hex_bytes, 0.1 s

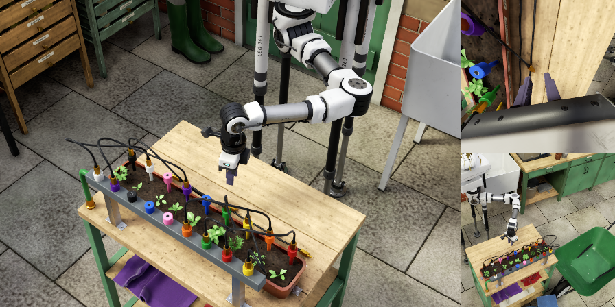R -8 1237 1106, -4 100 0, 30 1 95, 25. Base. Camera 2199, -1 72 70, 100 1 0

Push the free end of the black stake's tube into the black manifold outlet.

7D07C389080181873DC4C800800800
